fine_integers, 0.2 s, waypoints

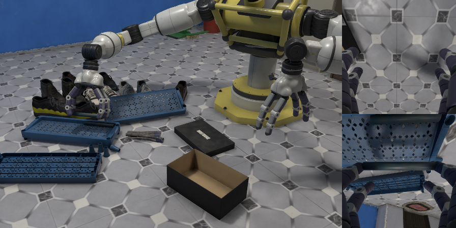R 984 -569 172, 40 19 -90, -43 90 -1, 173, tips 29 -101 235, 29 97 234, -29 84 236, -29 -84 236. L 630 378 285, -1 0 -100, -92 38 1, 202, tips 29 117 235, 29 -117 235, -29 -117 235, -29 117 235. Camera 1993 782 1022, -70 -54 -47, -61 79 0
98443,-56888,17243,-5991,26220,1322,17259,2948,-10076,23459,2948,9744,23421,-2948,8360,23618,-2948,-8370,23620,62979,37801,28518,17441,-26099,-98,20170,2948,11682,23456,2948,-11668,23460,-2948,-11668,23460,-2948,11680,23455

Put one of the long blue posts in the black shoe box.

98237,-51605,19357,-5506,26401,1282,15759,2948,-8823,23639,2948,7880,23629,-2948,7795,23666,-2948,-7802,23668,62982,37798,28569,17449,-26107,-76,20170,2948,11682,23456,2948,-11668,23460,-2948,-11668,23460,-2948,11680,23455
